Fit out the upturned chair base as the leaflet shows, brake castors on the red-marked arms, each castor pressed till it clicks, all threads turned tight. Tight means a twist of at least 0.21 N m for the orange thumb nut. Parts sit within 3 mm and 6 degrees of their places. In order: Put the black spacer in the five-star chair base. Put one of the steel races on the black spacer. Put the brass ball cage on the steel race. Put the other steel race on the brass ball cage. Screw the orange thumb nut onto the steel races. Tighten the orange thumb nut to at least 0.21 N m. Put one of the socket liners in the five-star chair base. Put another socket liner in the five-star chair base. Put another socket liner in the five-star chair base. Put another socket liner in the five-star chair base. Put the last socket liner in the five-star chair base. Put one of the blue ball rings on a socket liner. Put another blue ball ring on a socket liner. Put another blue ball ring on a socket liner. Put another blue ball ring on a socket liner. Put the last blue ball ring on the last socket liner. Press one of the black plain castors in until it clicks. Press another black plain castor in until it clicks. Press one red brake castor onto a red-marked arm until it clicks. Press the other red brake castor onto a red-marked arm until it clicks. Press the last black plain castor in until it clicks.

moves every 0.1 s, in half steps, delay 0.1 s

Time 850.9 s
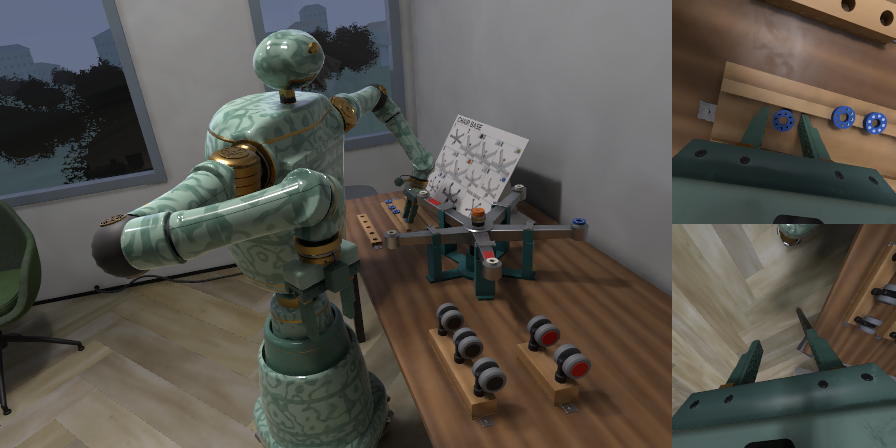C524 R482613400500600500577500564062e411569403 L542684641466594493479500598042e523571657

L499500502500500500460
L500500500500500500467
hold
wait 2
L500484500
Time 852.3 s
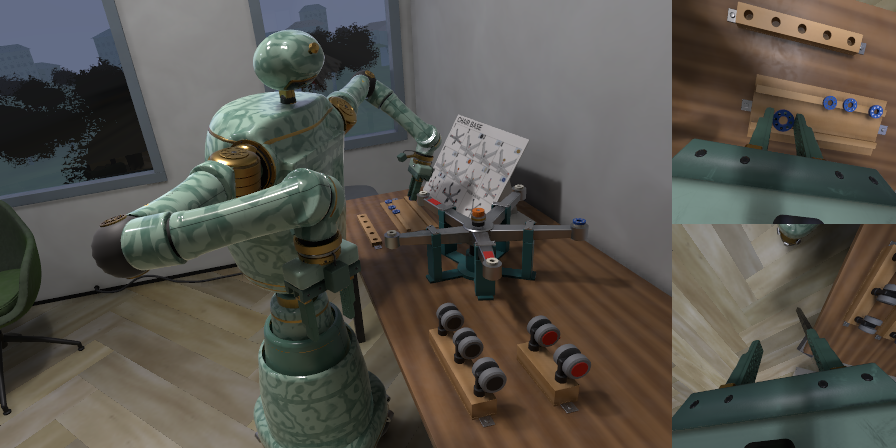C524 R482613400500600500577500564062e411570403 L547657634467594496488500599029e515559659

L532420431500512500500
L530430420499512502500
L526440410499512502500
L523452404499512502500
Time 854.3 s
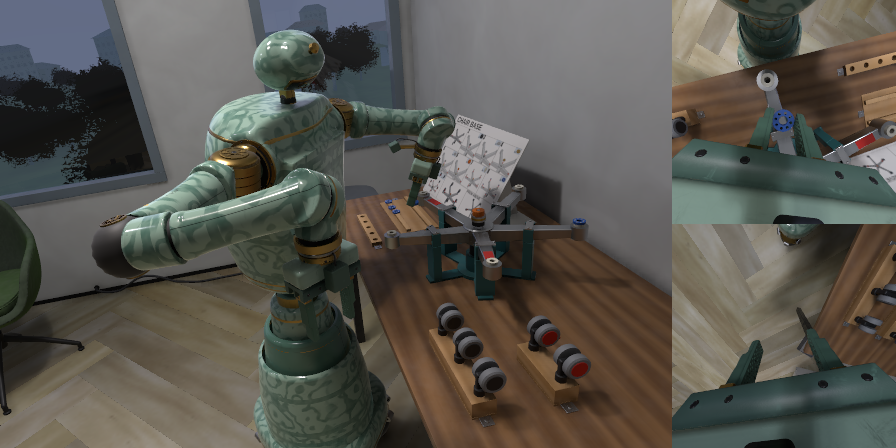C524 R482613400500600500577500564062e411570403 L532624538468594511531499595029e564588601

L460542481e496534472
L481544493
L494536499497500501500
L498520499
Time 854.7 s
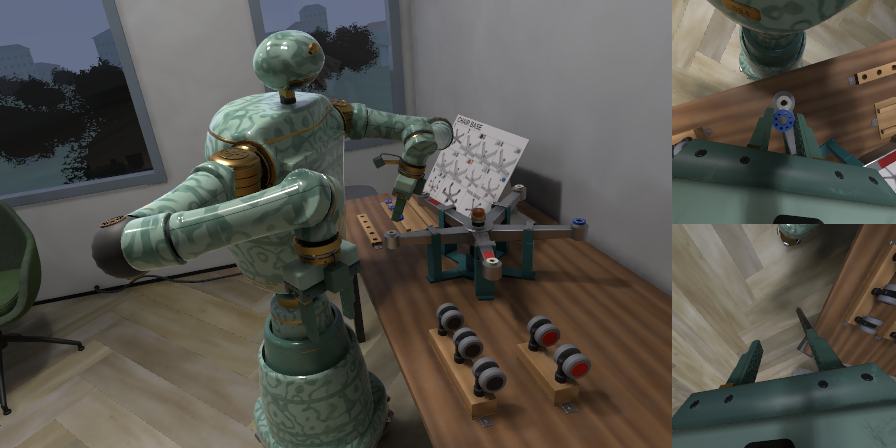C524 R482613400500600500577500564062e411570403 L522631533468594512535499594029e564593593

L500508500
hold
hold
hold
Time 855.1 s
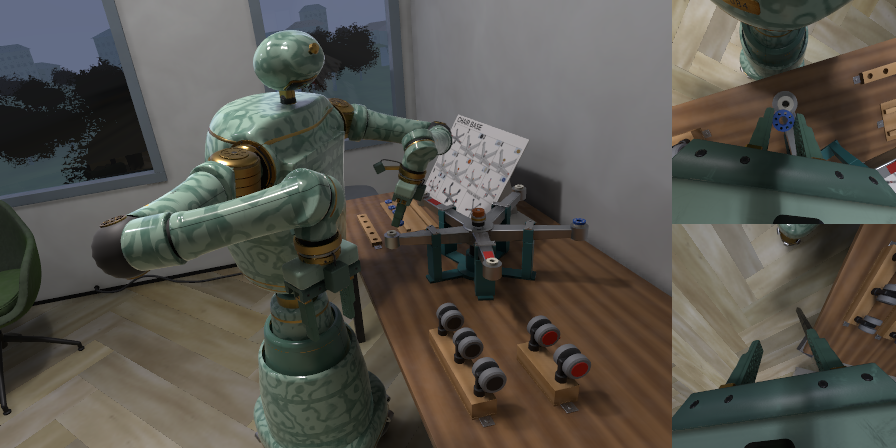C524 R482613400500600500577500564062e411570403 L522634533468594512535500594029e563595594

L488504504
L479510508
L475516511
L480520509
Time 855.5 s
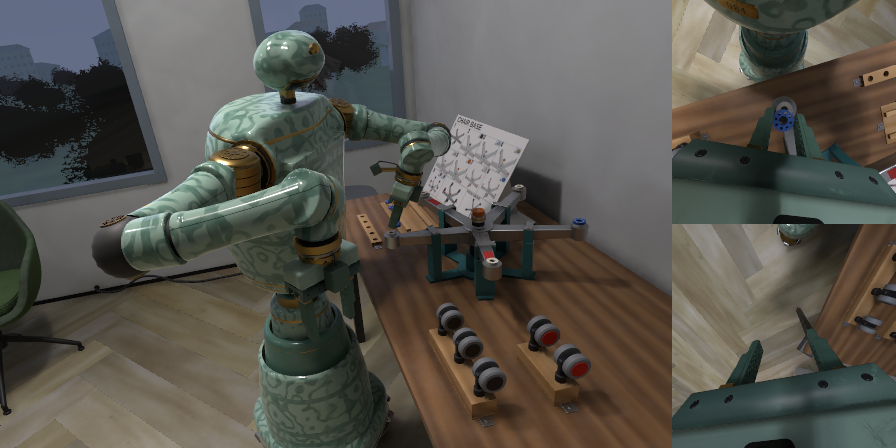C524 R482613400500600500577500564062e411570403 L520636534468594512535500594029e563596594

L487522506
L495522501
L500514500
L500506500
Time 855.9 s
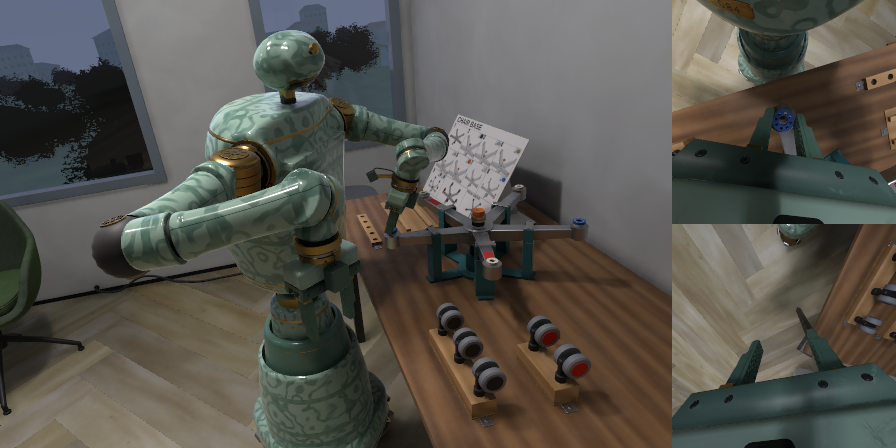C524 R482613400500600500577500564062e411570403 L517640535468594512535500594029e561600595

hold
hold
L500500500500500500513
hold
hold
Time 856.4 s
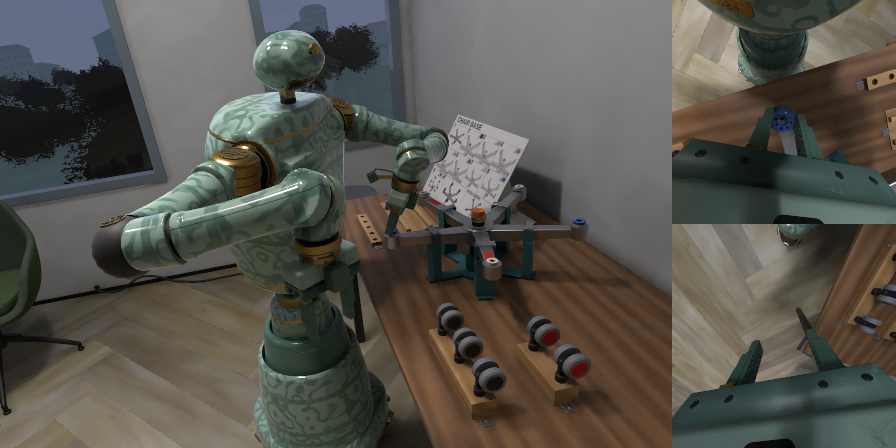C524 R482613400500600500577500564062e411570403 L518641535468594512535500594041e561600595

hold
L499490502e498500499
L499474502
L507462509500504500500
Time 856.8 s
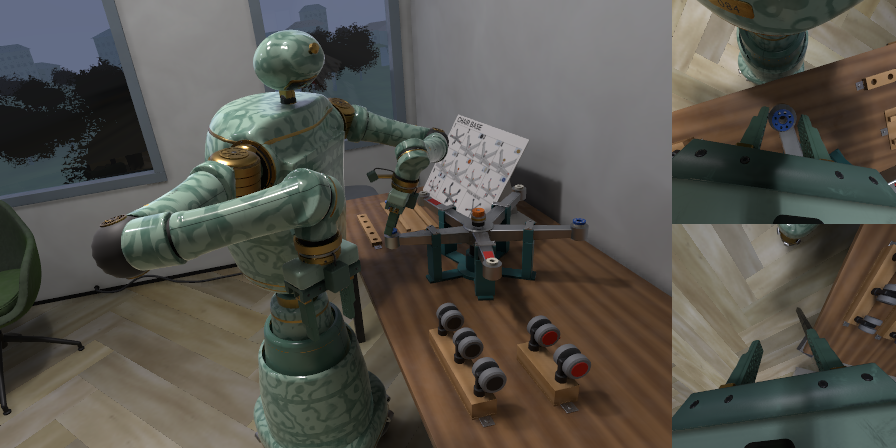C524 R482613400500600500577500564062e411570403 L517639535468594512535500594042e561600595

L521456524499508497500
L537456548499510497500
L554460570499514497500e496458577
L563468585499516497500e483464595
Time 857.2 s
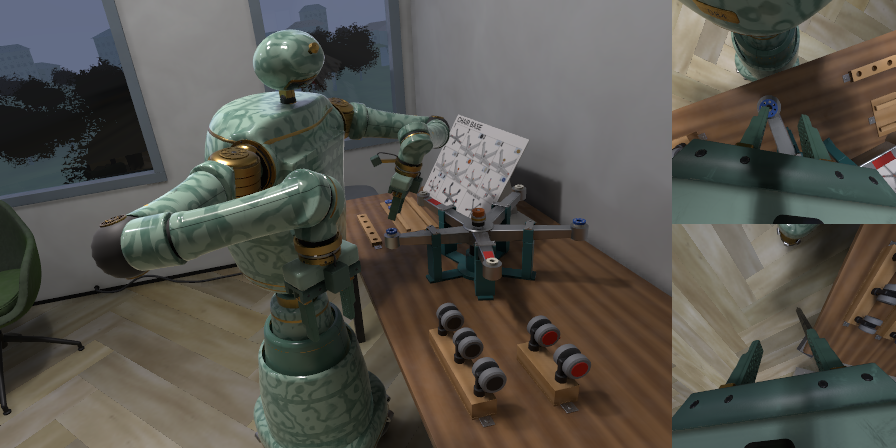C524 R482613399500600500577500564062e411569403 L525629544470595513541501591042e562590605

L565476593500516496500e470466604
L564484599500516496500e458470605
L559494603500518496500
L554504607500518496500
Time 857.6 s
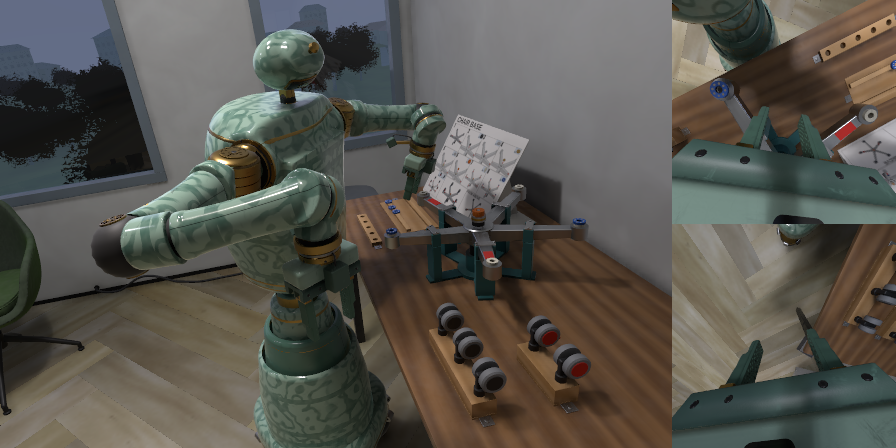C524 R482613400500600500577500564062e411569403 L537626561474595514550501586042e557585621

L549510609500518496500
L538516611499518497500
L530522614499518497500
L520528615500516496500
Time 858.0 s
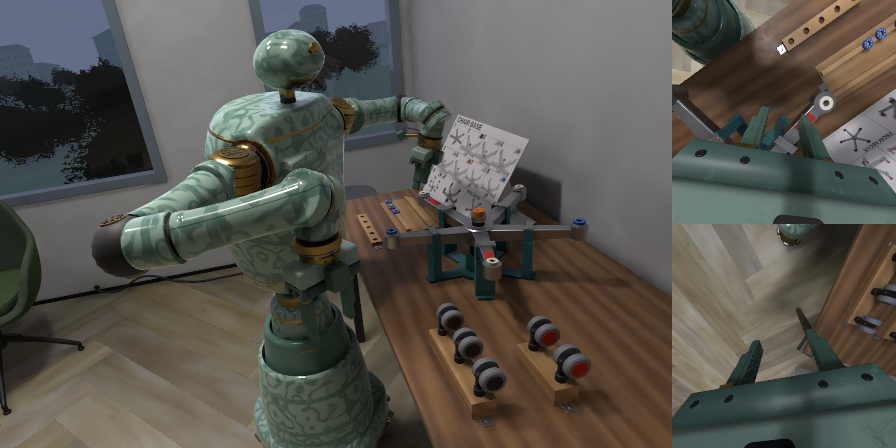C524 R482613400500600500577500564062e411569403 L547629586478596516562501578042e538578647

L510530616500516496500
L499530614500518496500
L490530613499518497500
L482534611498518496500
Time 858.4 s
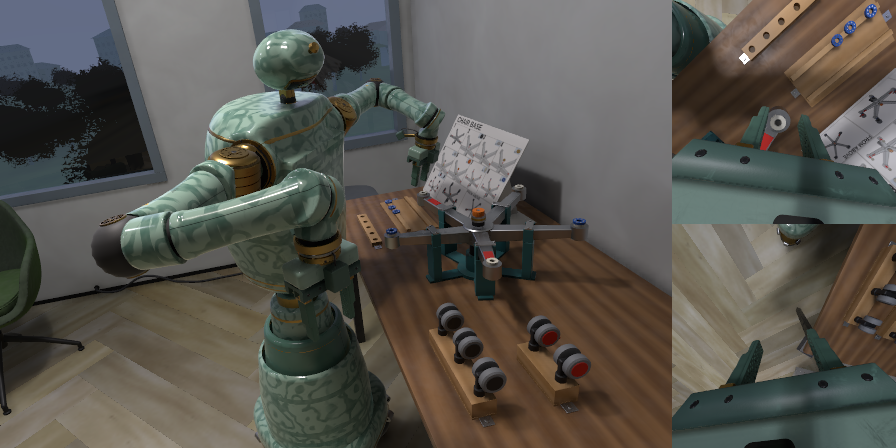C524 R482613400500600500577500564062e411569403 L549635607482597517570500571042e524567656

L476538607498518496500
L471544602498518496500e423462512
L471550599498518496500e431478510
L468554595497518498500e443486505
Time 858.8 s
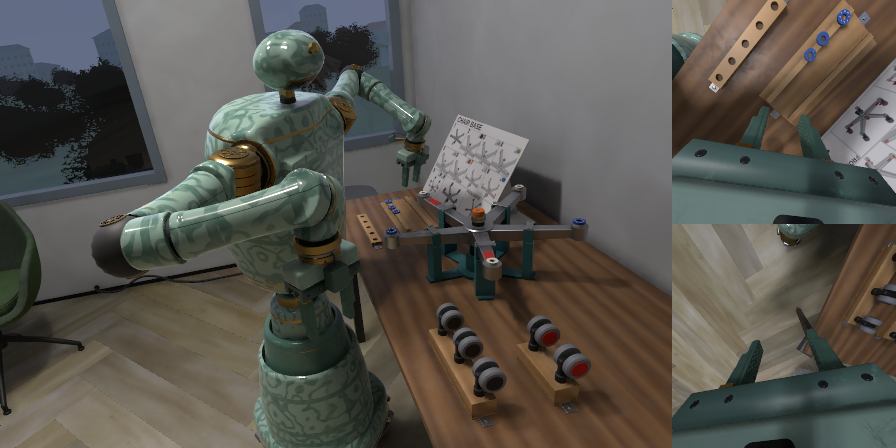C524 R482613400500600500577500564062e411569403 L544644629486598517578500562042e506554661

L468558593497516498500e456490504
L468564588498516496500e466500503
L468570584498518496500e479510504
L471574571497516498500e492518505
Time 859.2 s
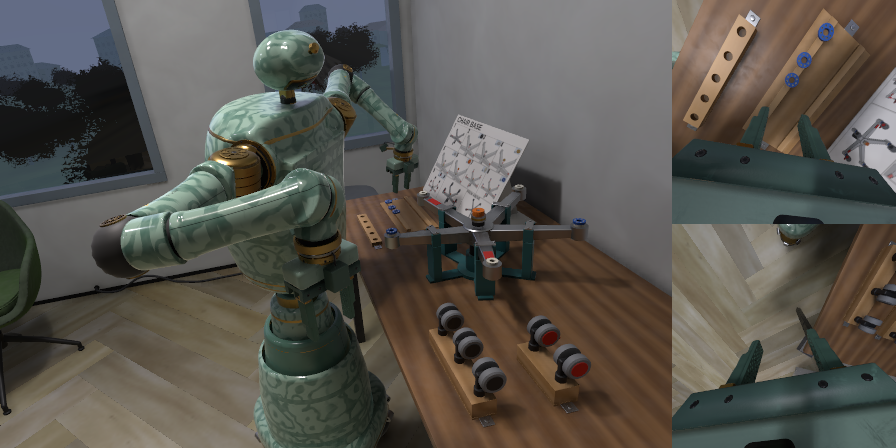C524 R482613400500600500577500564062e411570403 L537657649490598516585500552042e497553662

L479574555498512499500e511526504
L488564532501508498500
L496548514501504498500
L499530502
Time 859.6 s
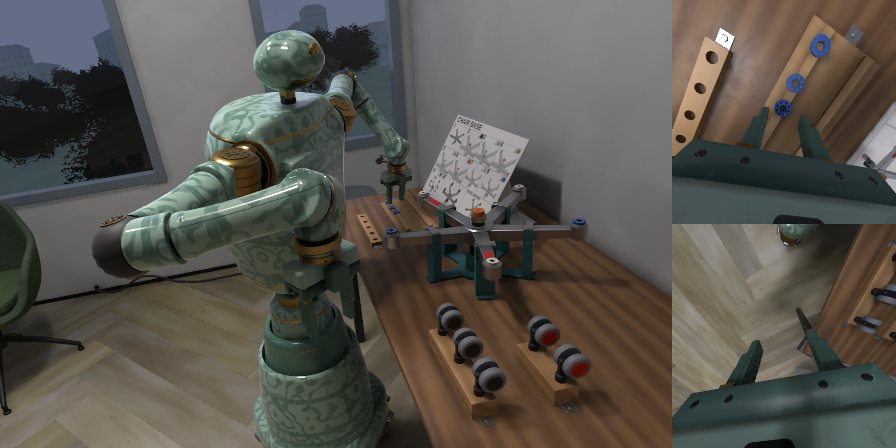C524 R482613400500600500577500564062e411570403 L533672659492598516589500545042e498557663

L500514500
hold
L500500500
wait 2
L497514501
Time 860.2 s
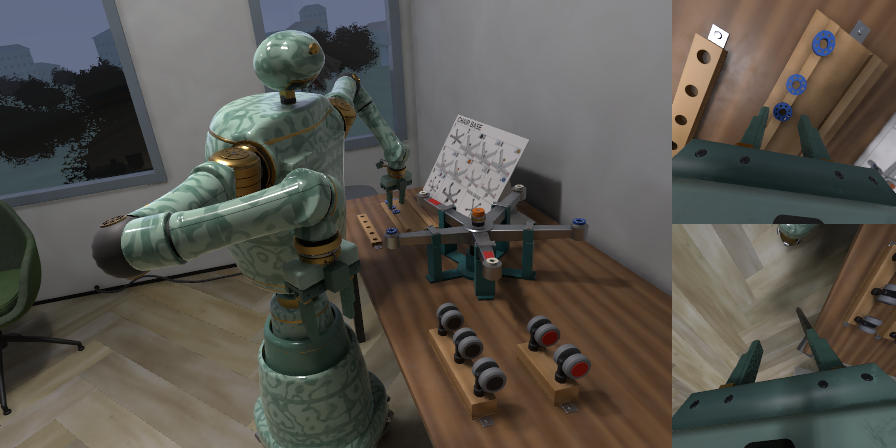C524 R482613400500600500577500564062e411570403 L533675659492598516589500545042e501560663

L497530501
L499536502
L500530500
L499518502
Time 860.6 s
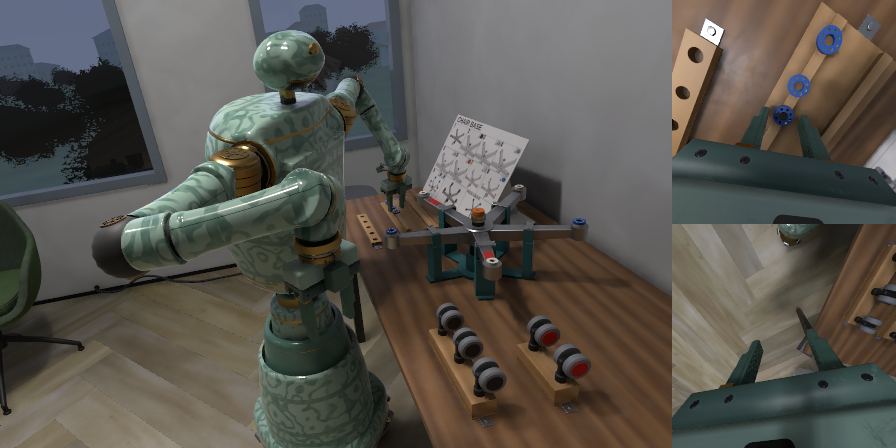C524 R482613400500600500577500564062e411570403 L533680659492598516589500545042e505562662

hold
hold
L500500500498500499460
L500500500498500499460
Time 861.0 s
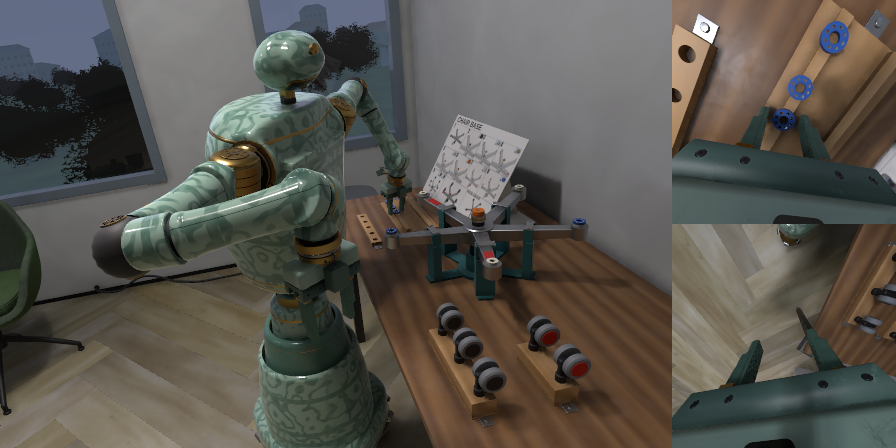C524 R482613400500600500577500564062e411570403 L533682659492598516589500545042e506564662

L500500500500500500460
L500500500500500500490
L500500500500500500490
L500498500500500500490
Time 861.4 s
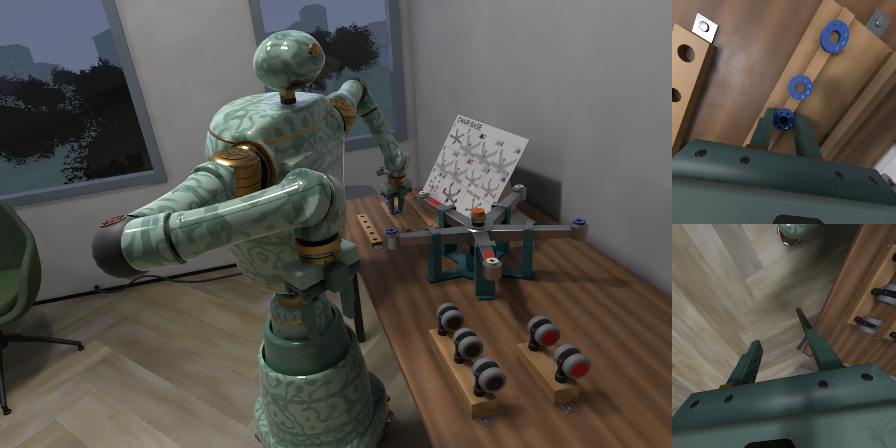C524 R482613400500600500577500564062e411570403 L533682659492599515589500545028e506564662

hold
hold
L498500499
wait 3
L499482502
L500462500e467482504
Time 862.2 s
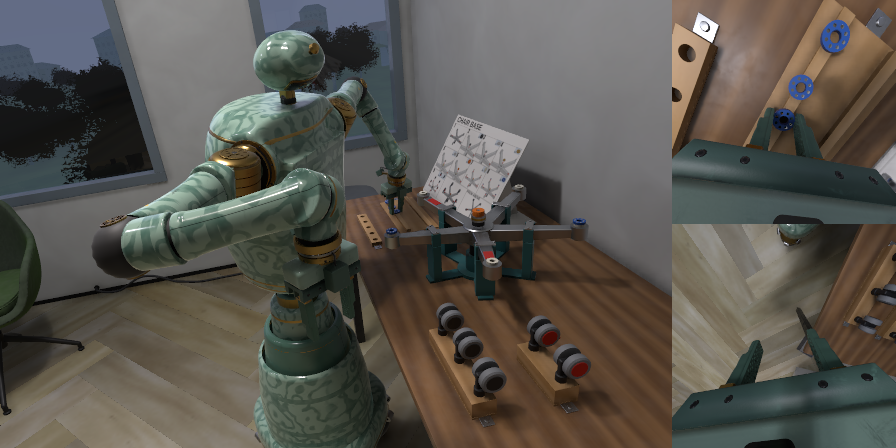C524 R482613400500600500577500564062e411570403 L533682659492599515589500545028e506564662

L508442491500496500500e460474504
L518430478500492500500e464472502
L533424461500490500500e479472499
L545422445499490502500e495484497
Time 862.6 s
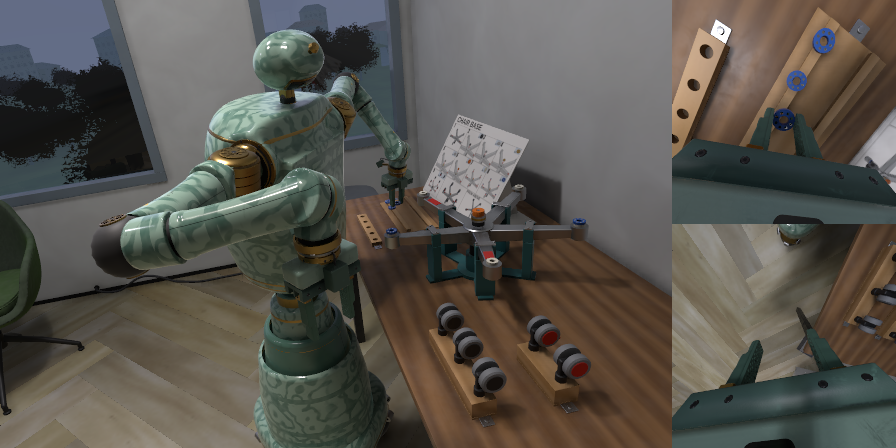C524 R482613400500600500577500564062e411569403 L535671657492599515588500547028e499558663

L552426433499488502500e511494497
L556432426500488500500e525502497
L557440420500488500500e540510496
L558446416499488502500e552520494
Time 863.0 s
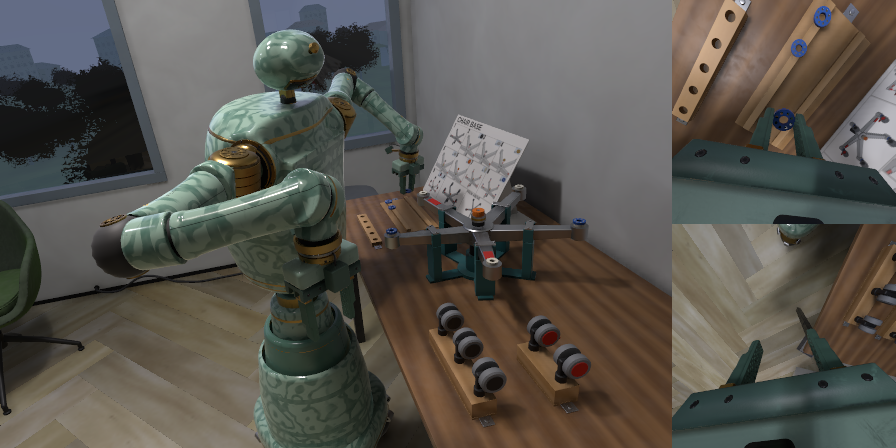C524 R482613400500600500577500564062e411569403 L545656644491599514584500555028e500556662

L560450412500488500500e558528493
L559456409500488500500
L557462406500488500500
L556468403500488500500
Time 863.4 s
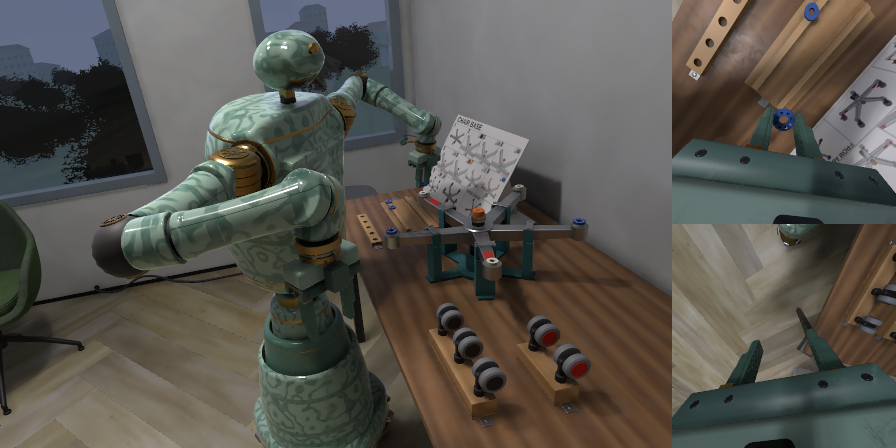C524 R482613400500600500577500564062e411570403 L557645626490598514579500561028e512561661

L554472399500486500500
L550476397498486499500
L547478395498488499500
L542480395500488500500
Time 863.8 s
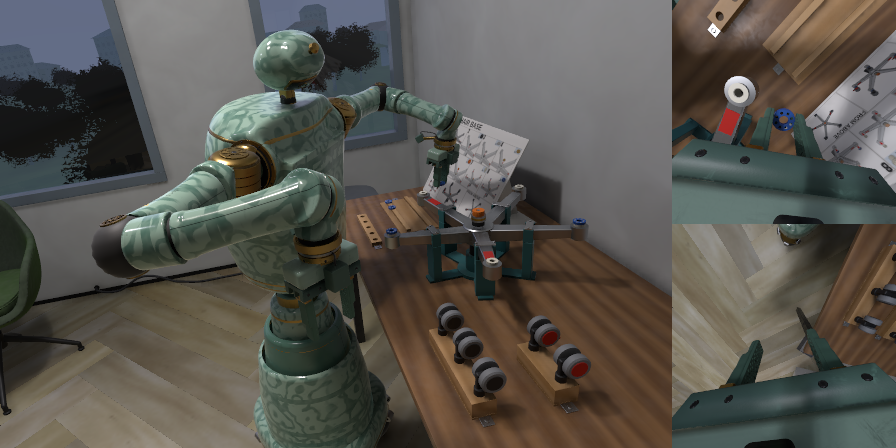C524 R482613400500600500577500564062e411570403 L569639603488599513572500569028e534575650

L537480392500488500500
L534480390498488499500e577528423
L529480389498488499500e572514419
L525478389498488499500
